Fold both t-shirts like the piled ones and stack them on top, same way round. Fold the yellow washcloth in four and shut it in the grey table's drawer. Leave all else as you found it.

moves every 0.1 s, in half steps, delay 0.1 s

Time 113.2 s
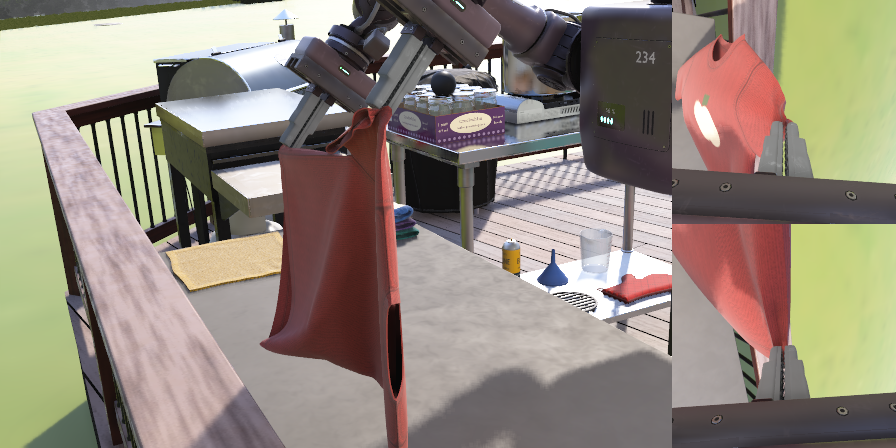C518 R479555492441577476429436471002e540502581 L505535429441577476429436470003e618499438

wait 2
B500499500
B500493500
B500484500
L500496509498500501500 B500475500
B500466500
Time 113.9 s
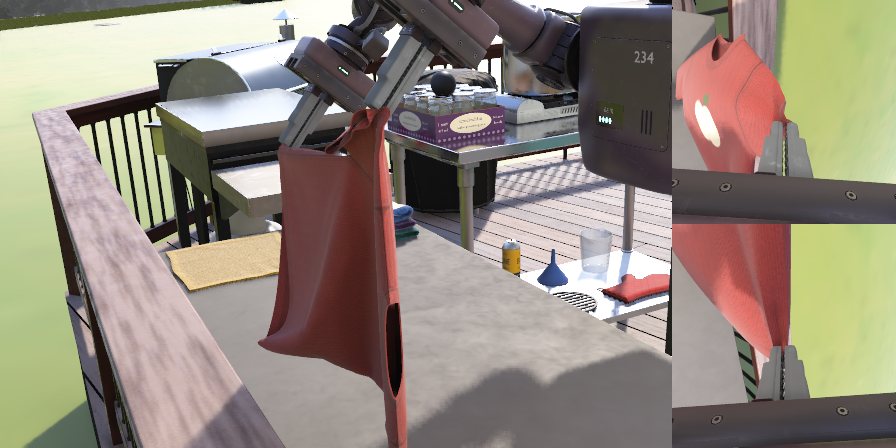C518 R478555496440577476429436470002e537502587 L504535432441577476429436470003e615499444

L499496512 B500458500
B500451500
B500445500
B500441500
B500438500
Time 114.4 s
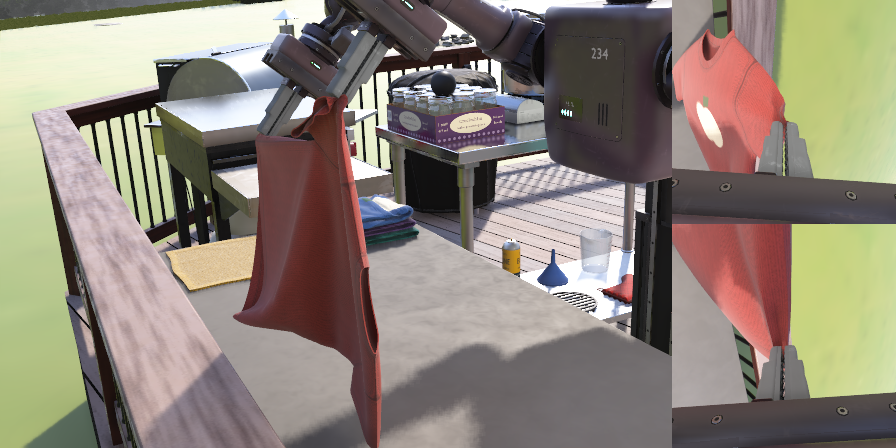C518 R467555521441577476429436471002e527502613 L493535457441577476429436471003e605499470

B500435500
B500434501
B501435501
B501438500
B500441500
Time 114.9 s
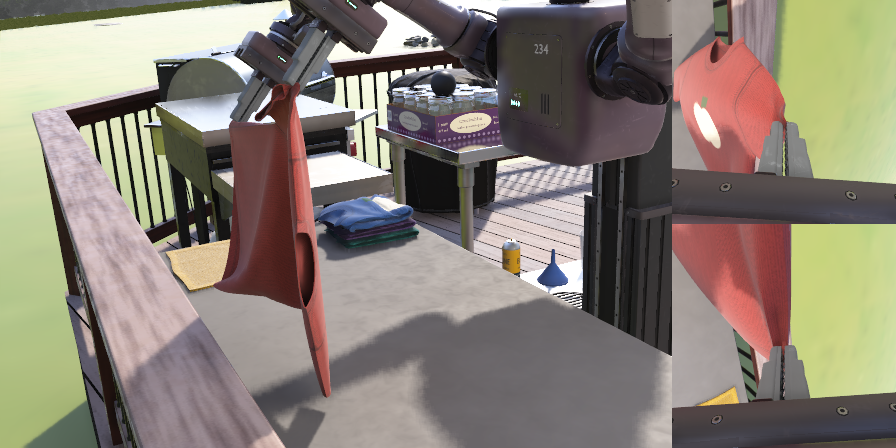C518 R453555555441577475429436471002e513502646 L479534491441577475429436471003e591499504

B500445500
B500451500
B500458500
B500465500
B500474500
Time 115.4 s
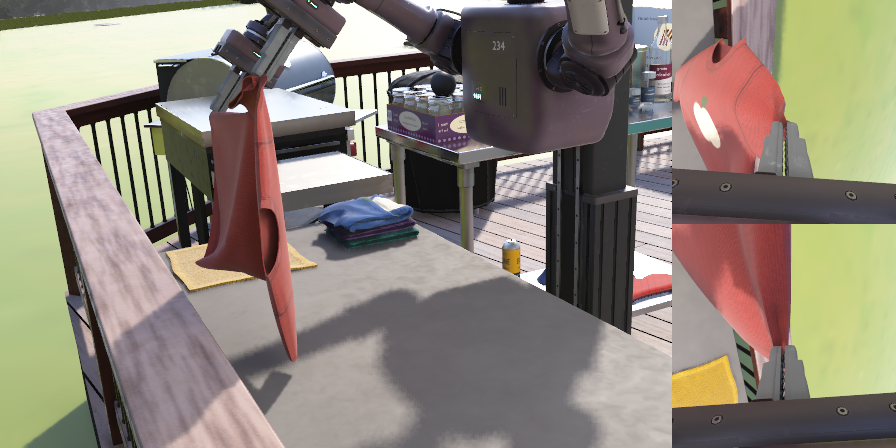C518 R442555581441577475429436471002e503502670 L468534517441577475429436471003e581499528

B500484500
B500493500
hold
hold
hold
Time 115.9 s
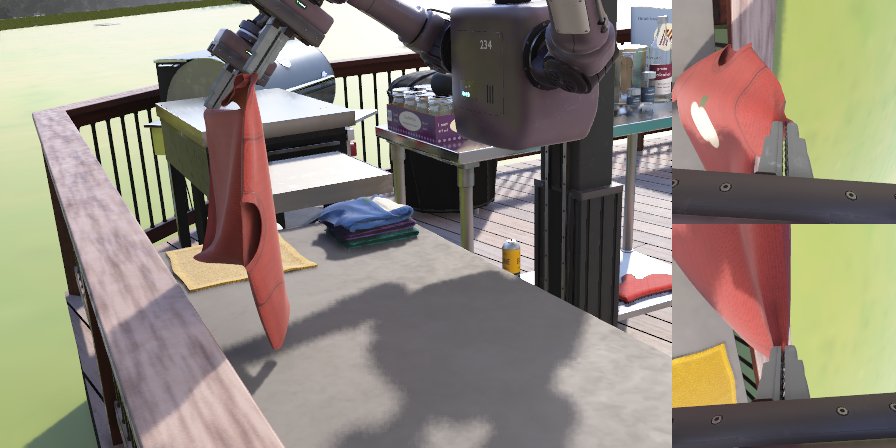C518 R440555586441577475429436470002e501502674 L466535522441577476429436471003e580499532

hold
hold
hold
hold
hold
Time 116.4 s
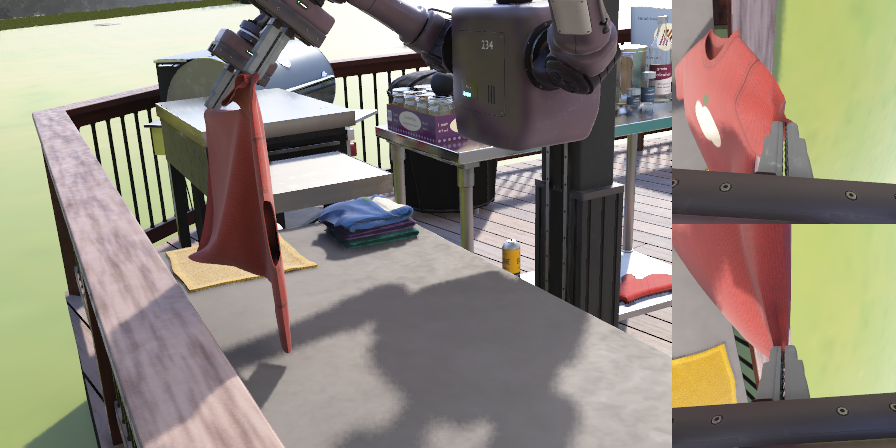C518 R440555586441577475429436471002e501502674 L466535522441577476429436471003e579499532

hold
hold
hold
hold
hold
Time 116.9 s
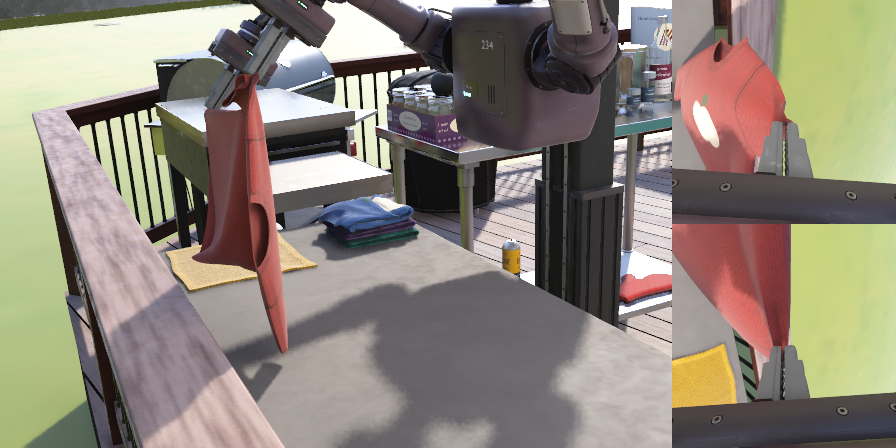C518 R440555586441577475429436470002e501502674 L466535522441577476429436471003e579499532

hold
hold
hold
hold
hold
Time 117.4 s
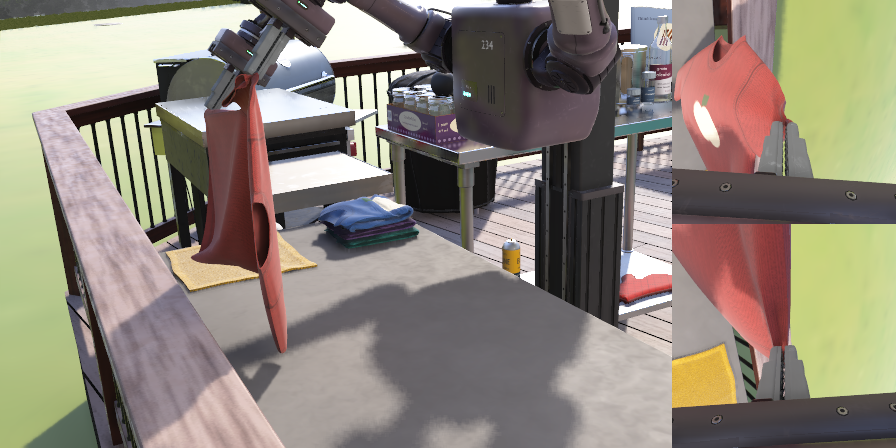C518 R440555586441577475429436470002e501502674 L466535522441577476429436471003e579499532

hold
hold
hold
hold
hold
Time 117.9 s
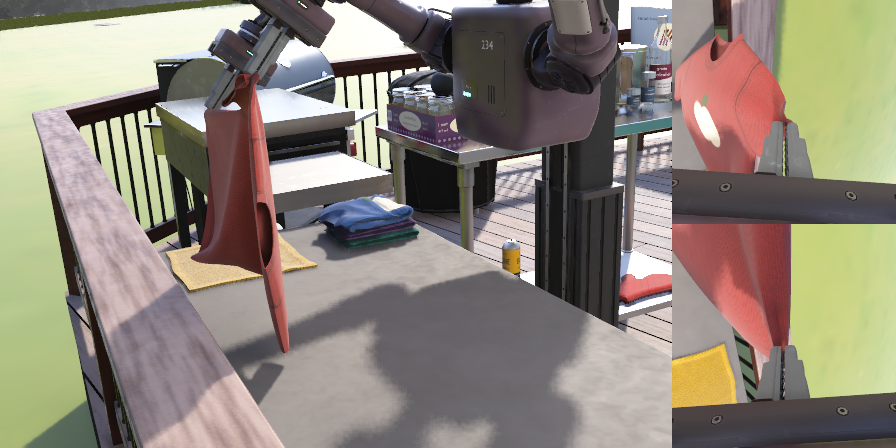C518 R440555586441577475429436470002e501502674 L466535522441577476429436471003e579499532

hold
hold
hold
R501498502 L501498502
R491500500499500503500 L491500500499500503500
R483502497 L481502495
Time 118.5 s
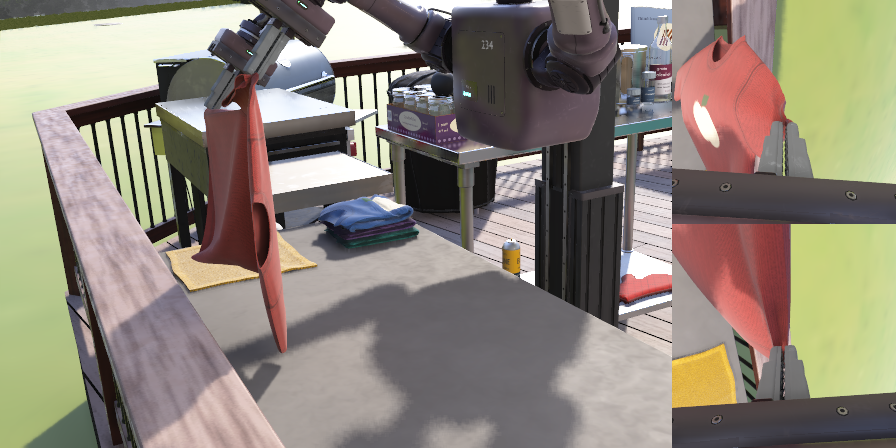C518 R439555585440576475430435471002e501503674 L466535522440576476430435471003e579500532

R480506494497500503500 L478504494497500503500
R482508495 L481506497
R491510500 L494510501
R499512503 L504514505
R510520507 L512522508500500500500
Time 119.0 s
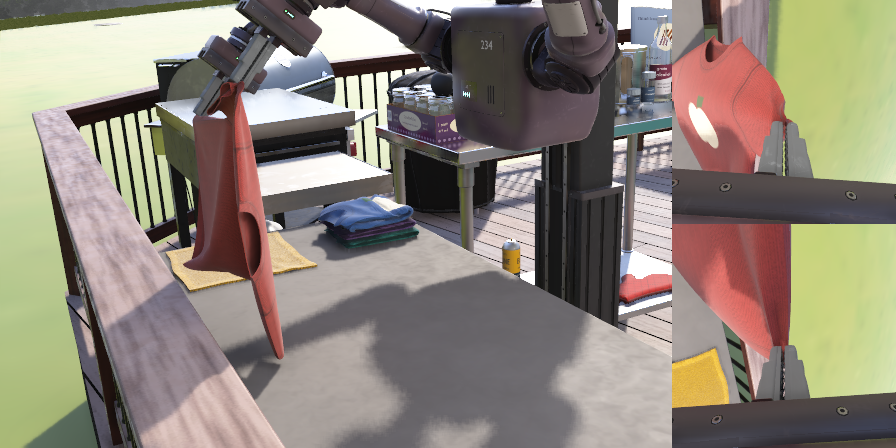C518 R435558584439575475431434471002e500505672 L462538520439575475431434471003e577501532

R515526509501502497500 L517528508501500497500
R517528508502500495500 L519528509502500495500
R517528510502500495500 L520526511502500495500
R521526513502500495500 L521526513502500495500
R524524514502500495500 L526524515502500495500
